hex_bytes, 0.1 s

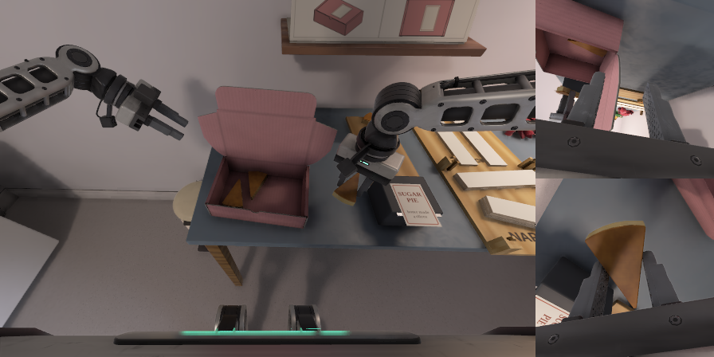R 198 388 270, 1 100 1, -80 0 60, 37. L -225 330 409, 70 71 1, -2 0 100, 42. Base. Head 0 53. Camera 488, 0 80 60, 100 0 0

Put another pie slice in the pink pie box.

8979097F77EC80C747ABC8008008008008008009F3800800800800800
